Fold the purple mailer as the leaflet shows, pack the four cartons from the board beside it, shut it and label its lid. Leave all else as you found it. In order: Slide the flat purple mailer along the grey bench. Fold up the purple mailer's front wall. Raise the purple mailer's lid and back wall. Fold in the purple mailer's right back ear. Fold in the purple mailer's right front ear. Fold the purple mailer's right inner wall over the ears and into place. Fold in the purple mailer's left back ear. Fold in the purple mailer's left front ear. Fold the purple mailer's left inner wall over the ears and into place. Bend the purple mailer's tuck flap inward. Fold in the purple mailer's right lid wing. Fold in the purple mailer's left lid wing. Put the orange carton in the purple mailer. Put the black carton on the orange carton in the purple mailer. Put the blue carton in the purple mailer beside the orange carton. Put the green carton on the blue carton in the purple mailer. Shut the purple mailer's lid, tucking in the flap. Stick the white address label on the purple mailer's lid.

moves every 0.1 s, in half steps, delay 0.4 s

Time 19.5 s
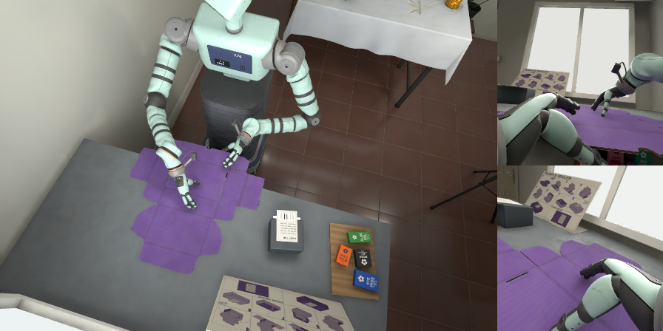C564 R464766342547588492495494400081t515489603i518589604m505590605e417742436 L489766384419539456478549584080t513511603i518411604m503411605e591765439

L471478423520504469500t501491503e467440406
Rt495500499m496496501 L472498426521504467500t501491503e464440420
Rt495501500m495497501 L475516431519504471500t501490503e466450438
L480526445512502479500t500490503e470468459
Rt493502500m495496502 L500500494499496502500t500490503e497506501
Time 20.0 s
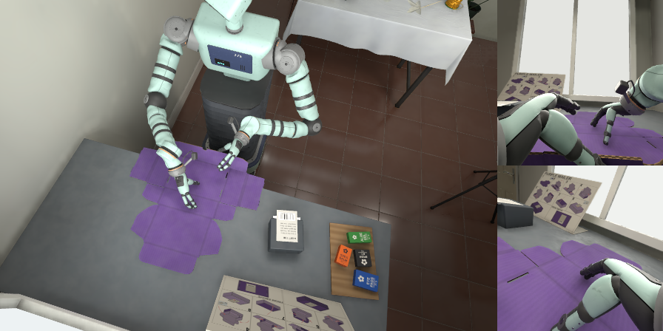C564 R464766342547588492495494400081t514490603i518589604m505591605e417742436 L486750373421547460483545587080t513515601i518411604m503411605e587756420

Rt494501500 L516468542487494523500t499490503e520532537
Rt494502500 L519472556489502507500
L512490549496510475500
L503498537502514449500t498497500
Rm496495501 L497498531503516435500t498500500e475446446
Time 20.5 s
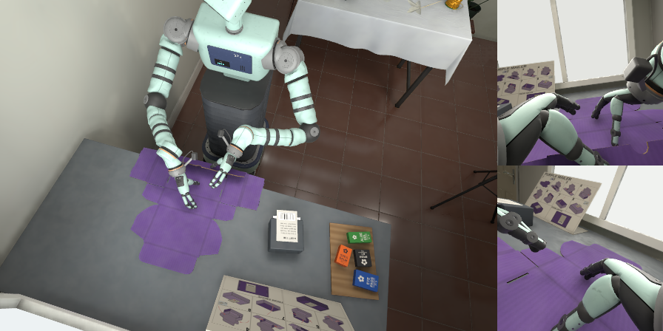C564 R464766342547588492495493400081t514488603i518589604m504590605e417742436 L481752358432567470493535594080t514511603i518411604m503411605e581747408

L498500529505516436500t498501499e464448448
L501504530507514441500t499503499e460460459
L503510533508514439500t499503499e449464464
Rt494503500 L500518534509516435500t500505499e441468465
L501546537509518437500e442484478
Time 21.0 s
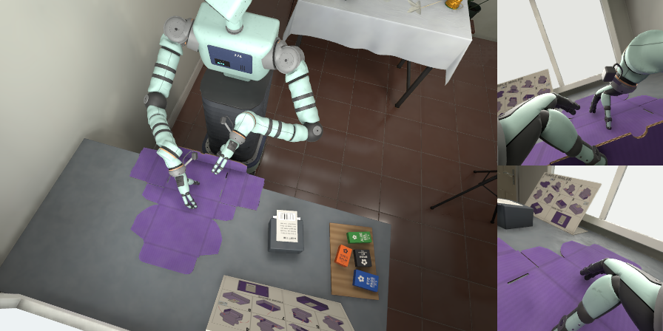C564 R465766342547588491495493400081t513489603i518589604m503590605e417742436 L484750371449581473511537592080t513504605i518411604m503411605e582742405

L501570532508516445500
Rt494504501m496495502 L496562500t501501500
L490538464501500498500
L486510441
Rm496494501 L485494439501500498500
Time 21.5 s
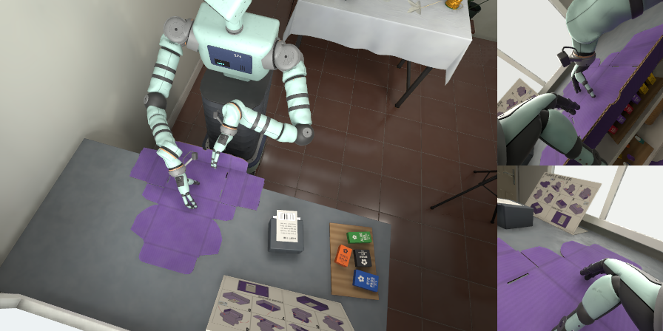C564 R465766342547588492495493400081t513488603i518589604m503590605e417742436 L487757380499599483541515590080t512509604i518411604m503411605e568734396

Rm496494501 L489510460
L495530485499500502500
L498524499
Rt494504500m496493501 L501516503502500501500
hold
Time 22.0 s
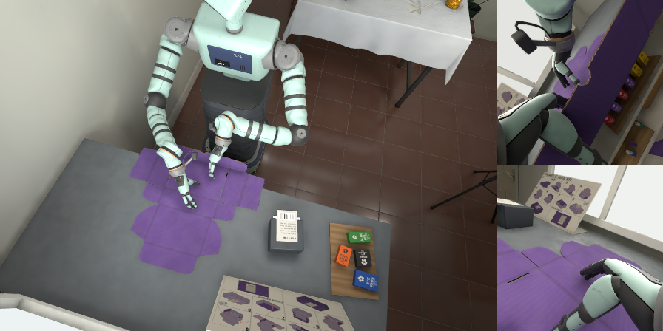C564 R465766342547588491495493400081t513489603i518589604m503591605e417742436 L485765373510598485545509589080t513510603i518411604m503411605e564734396

Lm501501502
R496514500m497492502 Li501502501
R497500501 Lm502502502
R493482502502502501500m497491502 Lm502502502
R473464509504524495500t497503500 Li501502501
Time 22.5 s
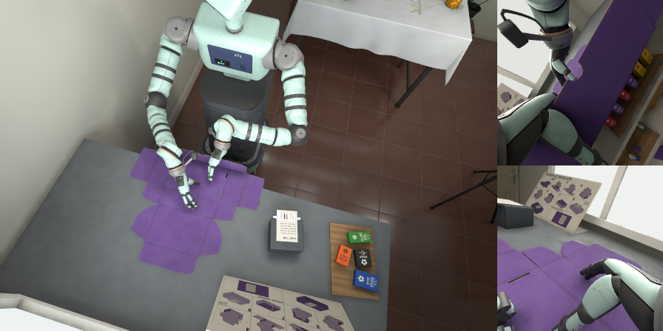C564 R465766342547588492495494400081t512490603i518589604m503591605e417742436 L484768370509598483545511589080t513510603i517409604m503409604e564736397

R451454518508546490500t503499500m501500499 Li501502501
R438466524507558486500t505497500m503505499 Lm502502502
R435480525507560486500m503506499
R433484524507558486500 Lm502503502
R431484523507558486500t501499500 Li501503501
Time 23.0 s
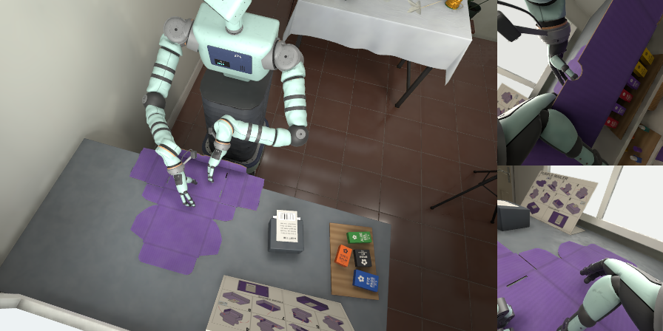C564 R463763342547588492492495400081t508492603i518589604m500584607e415742436 L484768370509598482545512589080t513511603i517410604m503409604e564736397

R423484529507560486500 Lm503503502
R411484533506558485500
R393480524501534479500 Lm503504502
R381480505498506471500 L500514500505500498500
R390482468496484458500 L499516502494500500500
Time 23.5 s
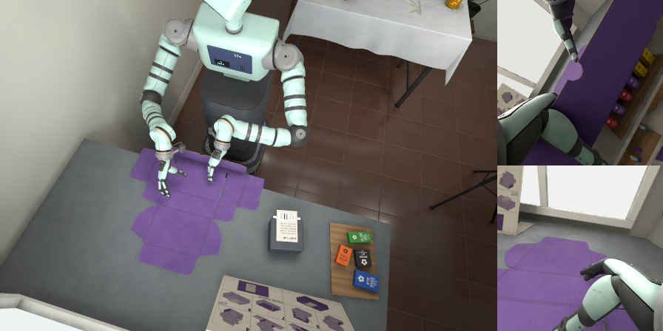C564 R445755348548582469438507422081t512490603i518589604m503589606e410747443 L484768370509598482544512589080t513511603i518410604m503409605e565736397

R411488435495474445500 L501518503483500504500
R446516416498486442500 L503516503478502507500i500502501
R480546416503500448500 L503516503479502505500e508512507
R501540447503504469500 L503516503479500505500e506510507
R505518481502502490500 L503514503479500505500
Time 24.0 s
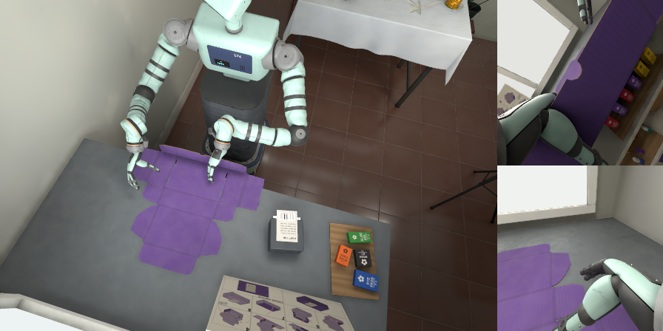C564 R417750350561569461428527436081t512489603i518589604m503589606e401746449 L484768370509597478544516588080t513511603i518411604m503410606e565737397

L501514503482500504500m501503500
R506500500500502500500 L500514500486500503500i499500500m500503500
R534502494496502492500 L500512500491500501500
R566504484492500482500
R582506480490500475500
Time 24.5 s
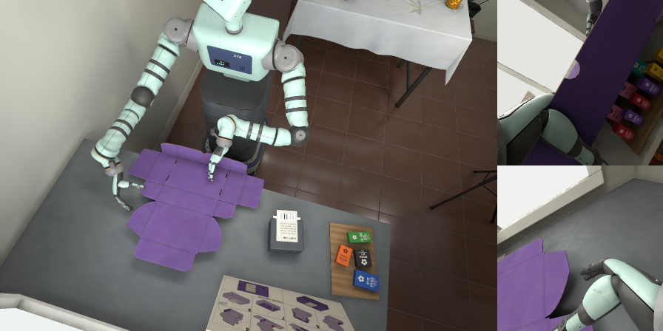C564 R410756334584542465447551432081t512489603i518589604m503589606e406735437 L484769369503591458543537583080t513511603i518412605m505411606e567741400

R580506481490500475500
R551504489493500485500
R518500496 Lm500504500
Li501500500
hold
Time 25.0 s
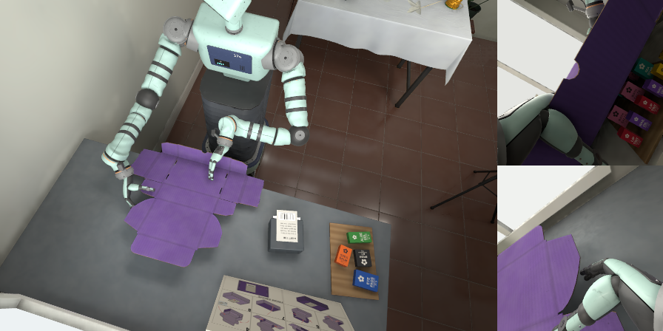C564 R423757331588530463452553430081t512489603i518589604m503589606e411738436 L484770370500586449542546578080t513511603i517411604m504410605e568742401

hold
hold
R499500502
Lm500504501
R500500500
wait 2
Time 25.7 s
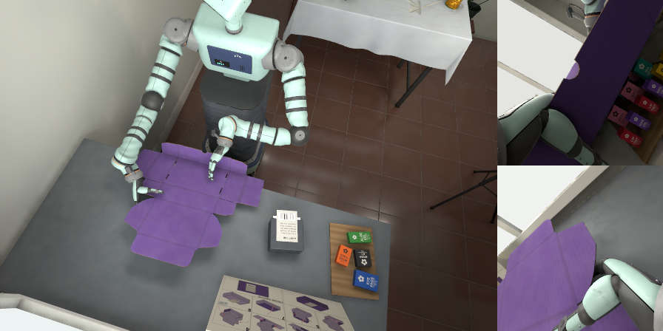C564 R429757329590523462456554429081t512489603i518589604m503589606e415740436 L483770370500586449542546578080t513511603i518411604m504410605e568742401

L501506496517500496500
L501504496531500490500i501499500
L500502496541498488500e487478484
R499490502497500501500 L500502496545498487500
R500444504488496510500 L501504496538500489500m500505502
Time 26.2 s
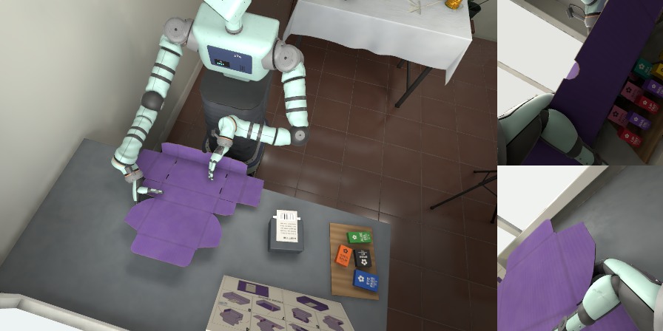C564 R429757329590523462456554429081t512489603i518589604m503589606e415740436 L483770370500586449542546578080t513511603i518411604m504410605e568742401

R504398517477492521500 L503506499526500493500
R515392557476492523500 L502508501517500496500i501502501
R526410595480492520500i501498501 Lm502507503
R531434612482488519500i501497501 Lm502508503
R530454614480484518500i501496502 Li502503502m503508503
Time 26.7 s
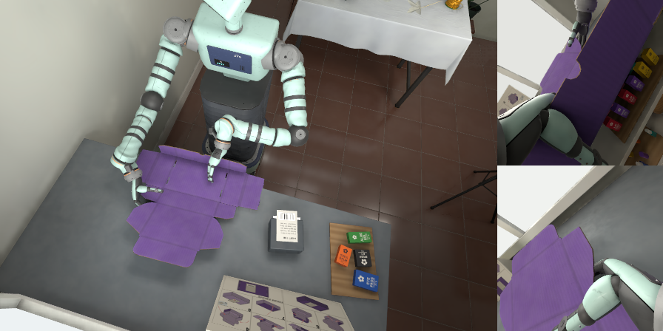C564 R429753329589524462455550426081t512489603i517590604m503589606e414741437 L483768369508597478544516588080t513511603i517409604m502409604e565737397

R529482616478480519500i501495502 Lm503509503
R530508614476476519500e486552584 Li502504502
R527520600479478516500i501495502e497550578 Lm504510502
R523526581483484511500m501496500 Lt500499500i500503501
R519540573486486508500 Li500503501
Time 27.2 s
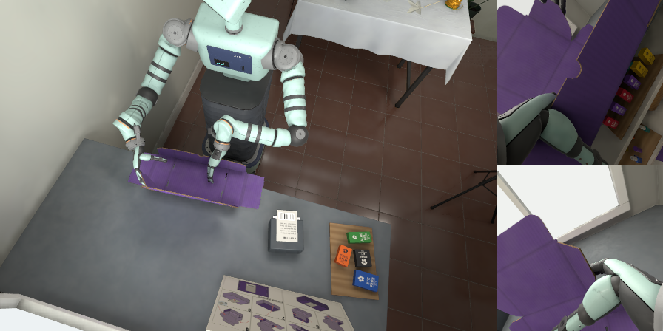C564 R433733350587534463453528416081t512489603i517592603m503591605e404751452 L483768369509598482544512589080t513511603i517409604m501408605e565736397

R517544564489490507500i500501499 Lm504511502
R504504506501498498500i500503499m501495501 Li500503501
R491460443512506490500
R485452413518510487500e492452407 Lt500499500m504512502
R482462410519512488500m500498501e503452412 Li499504501
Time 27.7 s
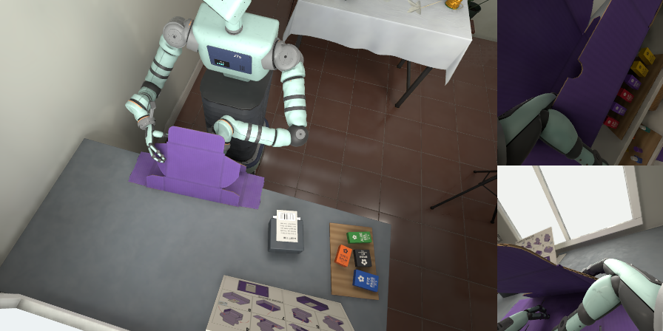C564 R440738379586540469466502406081t512489603i518586605m503592604e402764474 L484768369509598482544512589080t513510603i519411604m502409605e564736397

R477482408520514486500e510456421 Lm505512502
R472500404521516484500m499501500e516460429
R473512400518518485500m499503500 Lt499499500
R473518402519516488500 Lm505512502
R455526421519512501500 Li499504501m505513502
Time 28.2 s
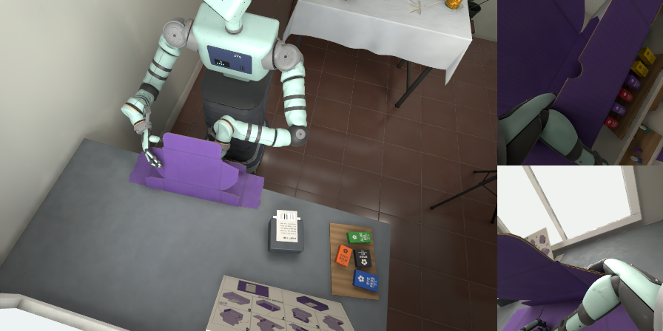C564 R438732367587537469462513408081t512489603i518589604m504587605e401758462 L483768369509598482544512589080t513509603i519411604m503409605e564736397

R433530451520510514500 Lt500499500i499505501
R408516494520508531500 Lt500498500i498506501
R401496525517504540500 Lt501498500i498507502
R436490523511502528500 Li498509502
R479494509505500510500 Li499510503
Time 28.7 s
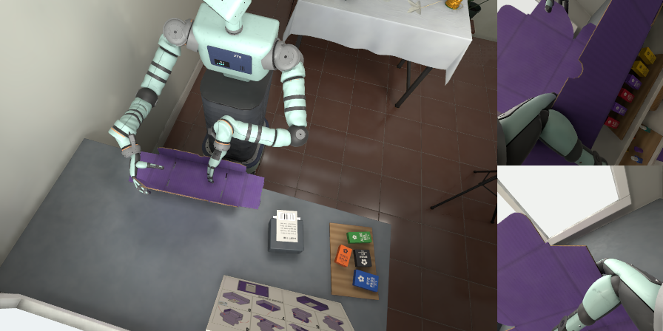C564 R429736342587535465454533418081t512489603i518589604m503589606e405745445 L484768369509598482544512589080t513508603i518412604m503409605e564736397

hold
Li500510502
Lm503512502
R500498500 Li500510502
hold
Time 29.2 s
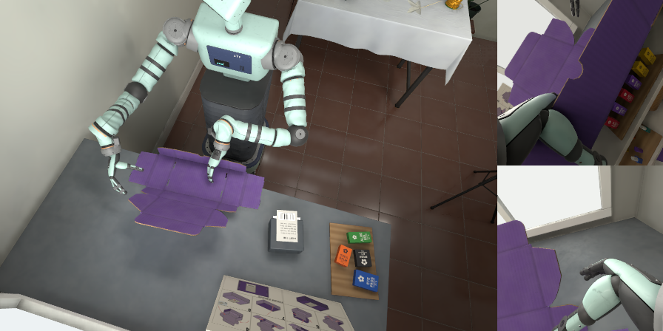C564 R411738344576557468444531423081t512489603i518589604m503590606e397737444 L483768369509598482544512589080t513506603i517413605m504410605e565736397

Li501510502m502510502
Li501511502
Lm502509502
Lm501509502
hold
Lm501508502
hold
Re519508490
Re536516484 Li502511502m501507502
Re544518480 Lm500507502
Re544516480
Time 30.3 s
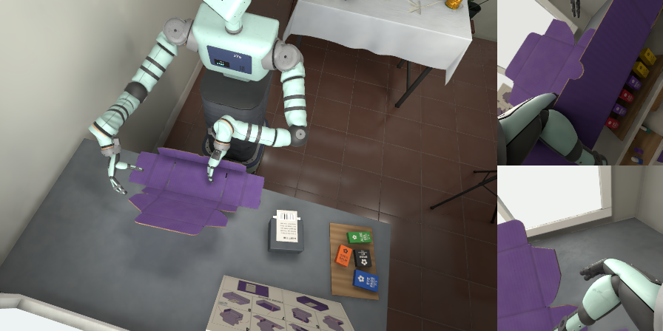C564 R411739344575557468444531423081t512489603i518589604m503590606e397737444 L483768369509598482544513589079t514506603i517416605m505412606e565736397

Lm500506502
Lm500506501
hold
hold
R503546527491490514500 Lm500505501
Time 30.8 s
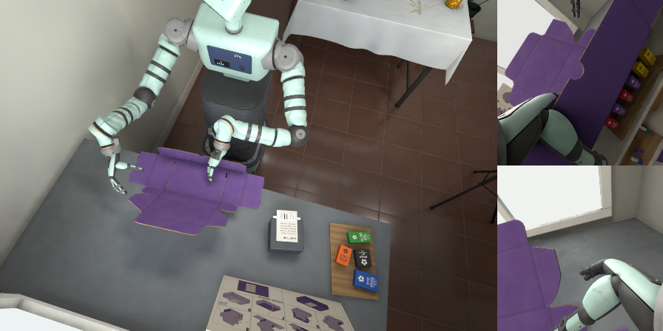C564 R411739344576557468444531423081t512489603i518589604m503590606e406741441 L483768369509598482544513589079t514506603i517416605m504412606e565736397

R503592548485480524500
R501594543486482520500e511566555 Lt499500500m499505501
R509574522490488509500e520544533 Li502511502m499505501
R554552488494494500500 Lm499504501
R590530465498500493500 Li503511502
R559498492
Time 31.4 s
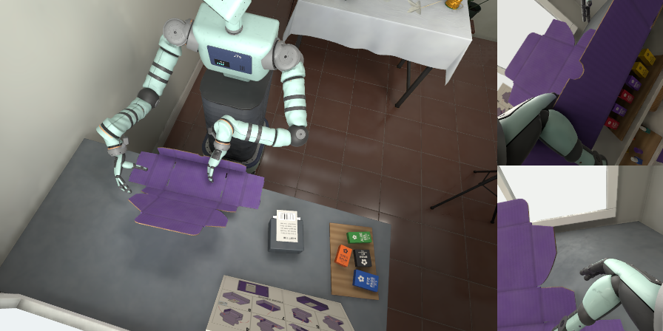C564 R411751350571563470448519417081t513489603i518589604m503590606e406749447 L483768369508598482544513589079t514506603i517416605m504412606e565736397

R511470534500500500500 Lm499504500
R504456553 Lm499503500
R523452553 Li503511502
R543458546501498498500i499498500 Lt501500499
R556466534 Lt501500499m500502500
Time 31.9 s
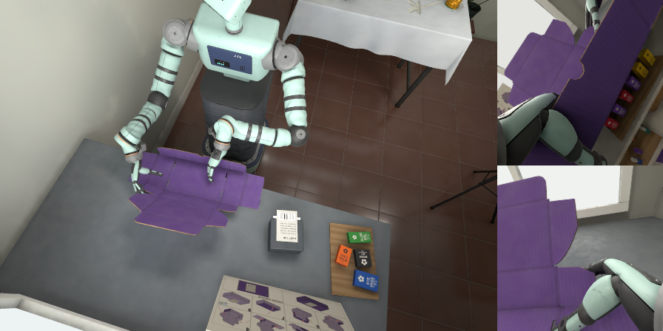C564 R423759350573562470451516414081t513489603i518590604m503590606e414757450 L483768369508598482544513589079t513506603i517416605m504412606e565736397

R573476506i500498501 Lt501500500m500501500
R573486482 Li504511502
R503500493e507498492
R422512514500500500500i501497501e471502519 Lm500500501
R400516529495508502500
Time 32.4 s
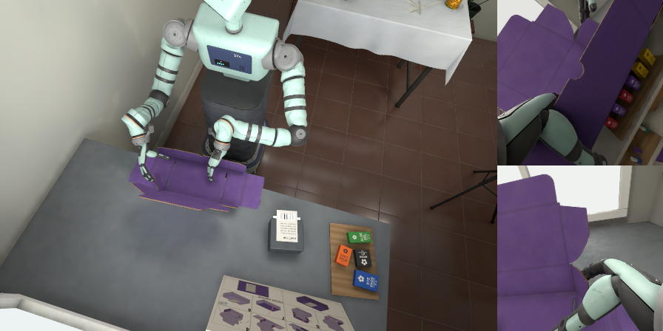C564 R431750362573562470451516414081t513489603i517590604m503590606e414761456 L483768369508598482544513589079t513506603i517415605m503412605e565736397

R411514533490516505500i500501500
R420514543482526508500 Lt499500500m500499501
R425514553479534511500 Li503512502m500498500
R436516557479534511500
R453520557481528510500 Lm500498500
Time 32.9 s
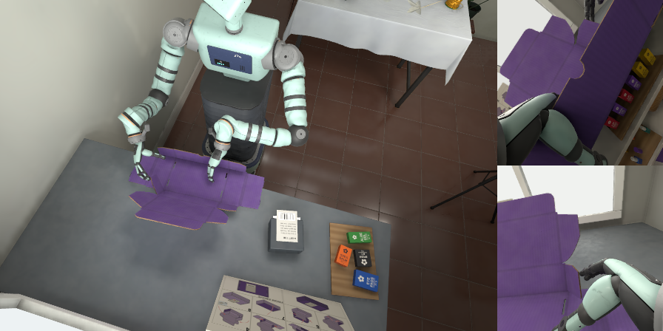C564 R423751364571562466448513416081t513489603i518587605m503590606e413762458 L484768369508598482544513589079t514506603i518415605m503412606e565736397

R486524567490516505500 Li502512503m500498500
R514524576e532526574
R522518555e530518552
R525512524 Li502511502
R562512500503492499500e508504512
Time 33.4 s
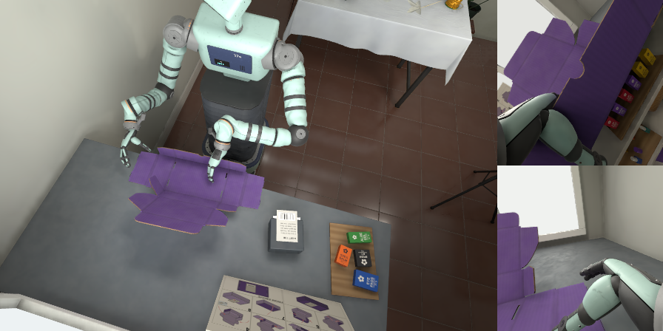C564 R406756378552559438427494432081t513489603i518588605m503590606e414772479 L484768369508598482544513589080t513506603i518415605m503411606e565736397

R595510486503484499500e506502502
R552502468496484505500e489494483
R493494450489486511500 Li503511502
R476488438483478517500
R490484434476466525500 Lt501500500m500501500
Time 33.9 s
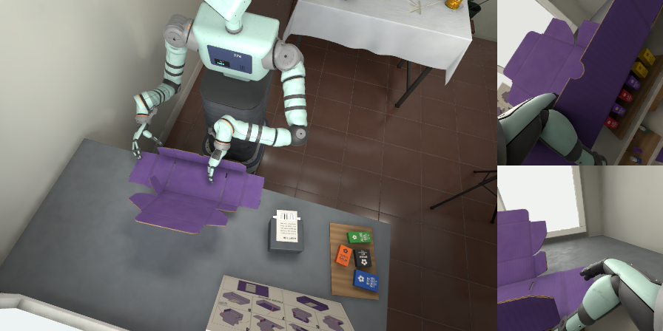C564 R414760387553559439427494432081t513489603i518588605m503590606e421776491 L483768369508598482544512589080t513506603i517415605m503410605e565736397

R513480443470454529500
R528480453465444530500e423452465
R536482460467444526500t500502501e441452459
R544484461471450521500t500503501e468462448
R567490463483460517500
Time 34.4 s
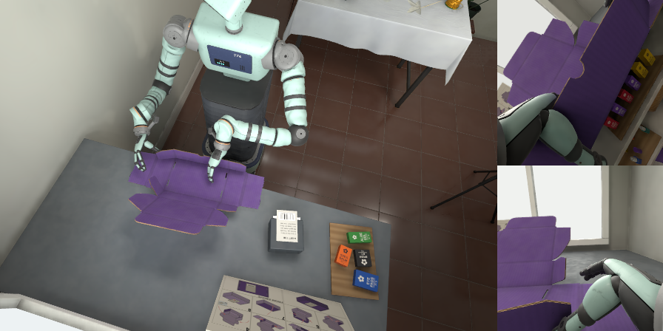C564 R419758374558559443445477420081t513488603i518588605m503590606e411772484 L483768369508598482544512589080t513506603i518415605m503410605e565736397

R589498467497470514500t501503501m500499500
R589500473504476512500t502502501m499496501 Lm501500500
R577496488507478511500t502501501
R578498525507478511500t502501501 Lt499500500
R571500550505480510500
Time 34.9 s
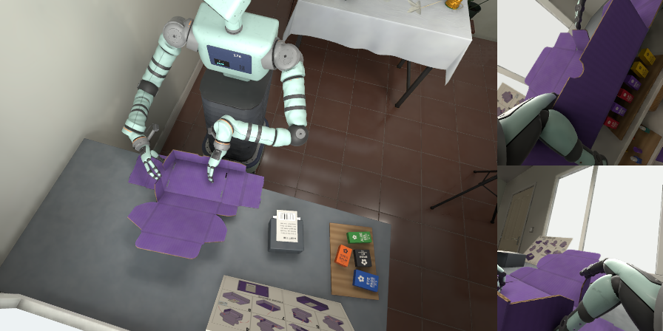C564 R434755363568561459497447415081t511490603i518588605m504592605e399761471 L483768369509598482544512589080t514506603i517414605m503410605e565736397

R508498518501496503500t503500500
R440498471498514493500 Lm500501500
R411498464496522488500
R406498482494524487500t501499500
R396496515491530484500t499499500e494520551
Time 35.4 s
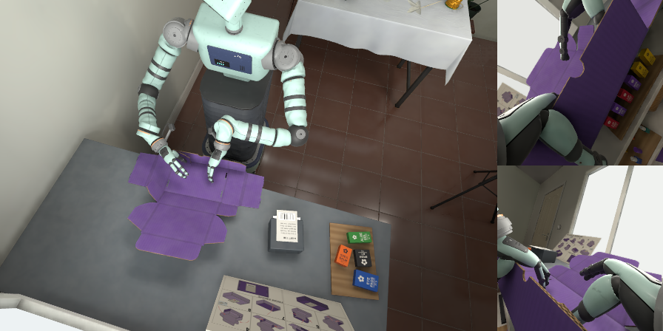C564 R453755367568569475518451415081t513491604i518588605m504589606e401759464 L484768369508598482544512589080t513506603i518414605m504410605e565736397

R388494543489536483500t498499500e492530578
R397494570489536485500e493530598
R420494581490530488500e498526602 Lm500501500
R456494554494518493500e502516563
hold
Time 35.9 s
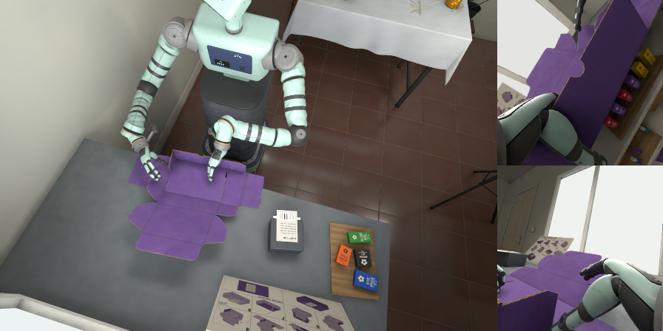C564 R428754364568559455492446416081t514490604i518588605m504589606e399760470 L483768369508598482544512589080t513506603i518414605m504410605e565736397

R500500500
hold
hold
hold
Lt501500500
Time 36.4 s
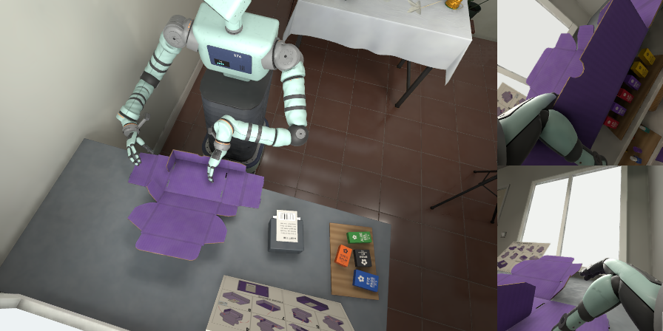C564 R413753376562551440473442423081t513490603i518588605m504589606e398765489 L483768369509598482544512589080t513506603i518414605m504410605e565736397

hold
hold
Lm500501501
hold
hold
hold
Lt499500500
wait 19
Lt501500500m499500500
hold
hold
hold
hold
hold
Lm501500500
Lt499500499
hold
hold
Lm500501500
hold
L502514505508502496500
L504514506508506496500
L506514507506510496500
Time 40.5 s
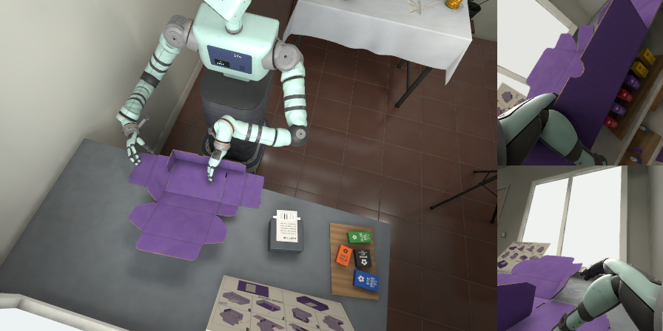C564 R413753376562551440473442423081t513490603i518588605m504589606e398765489 L483768369508598482544512589080t513506602i518414605m503410605e565736397

L507512511506512496500
L507512511508510496500m501502501
L505512504508508496500i503514503
hold
Lm501503501
hold
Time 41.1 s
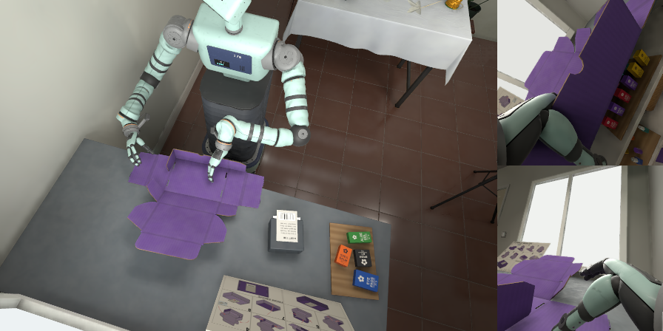C564 R413753376562551440473443423081t513490603i518588605m504589606e398765489 L484768370508598481549513586080t513506602i518412604m503409605e567736397

Lm501503501
hold
Lt501500501
hold
hold
Lm502503501
Lm502504501
hold
hold
Lt499500500
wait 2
Li502513503
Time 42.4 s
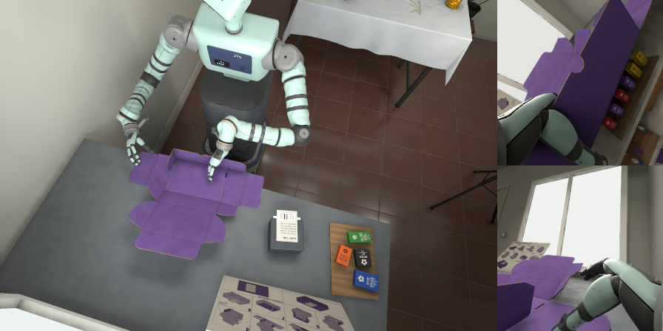C564 R413753376562551440473442423081t513490603i518588605m504589606e398765489 L484768370507598481551513585080t513506603i518413605m503410605e568735397

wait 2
Lm501505502
hold
Re520512492
Re552528481 Li501513502
Re571534471
Re577532467 Lm502505501
Re578526463
Re575518460 Li501513503
Re549508471 Li501512503
Li501513503
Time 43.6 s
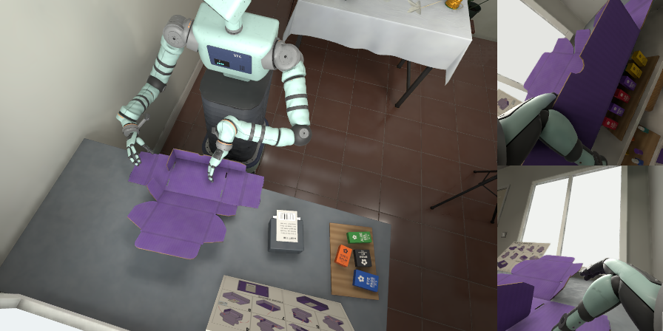C564 R413753376562551441473442423081t513490603i518588605m504589606e407770486 L484768370507598481551513585080t513506603i518414605m503410606e568735397

Li501512502m502505500
hold
hold
R494498493504502501500
R465502457523508507500 Li501513503
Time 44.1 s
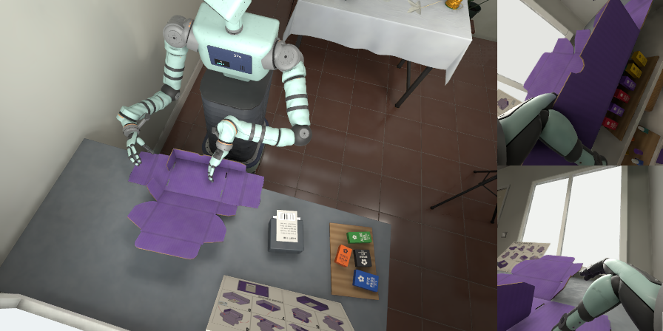C564 R413753376562551441473442423081t513490603i518588605m504589606e422774479 L484768370507598481551513585080t513506603i518414605m503410606e568735397

R435508418541512511500e437448417 Lm501504501
R436512397543514512500e447434397 Lt500500499
R456514390538514512500e467426394 Li501513502
R470512386532512512500e482418393 Li501512502
R479512392524510509500 Lm501503501
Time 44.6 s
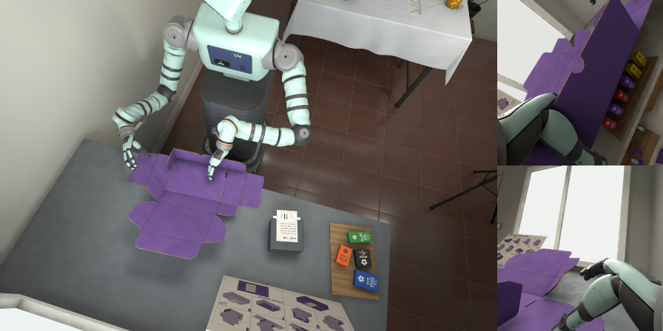C564 R408754370558560445472451417081t513490603i518588605m504589606e418772475 L484768370507598481551512585080t513506603i518413605m504411605e568735397

R486526429515506506500 L503508503
R493538472505504504500 L503504503
R497526503499506502500
R500508522499506502500 Li501512502m500502501
R503502527499506502500
